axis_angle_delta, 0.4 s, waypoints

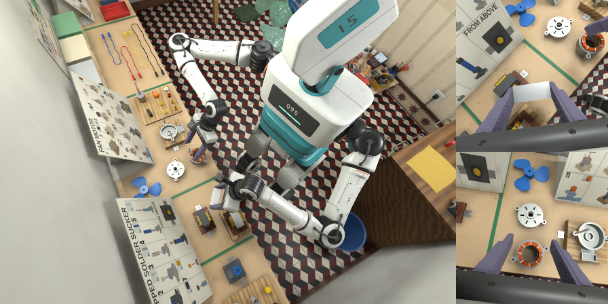R 426 -217 930, 42 -11 -90, -25 -97 0, 76. L 488 9 943, 25 -34 -91, -81 -59 0, 68. Camera 647 179 1887, -31 -27 -91, -74 67 6

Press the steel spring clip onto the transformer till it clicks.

right position: 0.0 0.0 0.0
left position: 5.8 1.4 0.3; rotation: 0.00 -0.01 1.00 28.4; gripper: 5.8
